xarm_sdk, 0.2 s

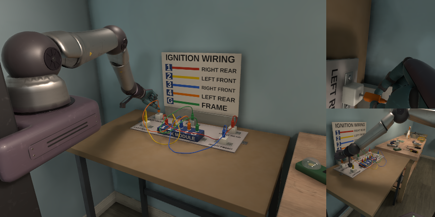R 816 108 73, 39 -61 -69, 84 55 -1, 3, tips 16 32 124, 17 56 125, 7 45 63, -11 43 56, -22 42 51. Base. Camera -294 -489 503, 84 43 -33, 44 -90 -5
arm.set_servo_cartesian([816.3, 108.0, 73.2, -179.3, 46.8, 123.6])
arm.set_gripper_position(26)
arm.move_thumb(15.7, 32.2, 124.2)
arm.move_index(16.5, 55.6, 125.5)
arm.move_middle(6.6, 44.7, 63.2)
arm.move_ring(-10.5, 43.3, 56.2)
arm.move_little(-21.9, 42.2, 51.0)
base.move(0.0, 0.0, 0.0)

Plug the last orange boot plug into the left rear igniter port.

arm.set_servo_cartesian([815.4, 109.1, 73.1, -179.3, 46.7, 123.6])
arm.set_gripper_position(0)
arm.move_thumb(16.6, 38.2, 122.2)
arm.move_index(17.5, 48.6, 123.5)
arm.move_middle(6.6, 44.7, 64.2)
arm.move_ring(-10.5, 42.3, 56.2)
arm.move_little(-21.9, 41.1, 52.0)
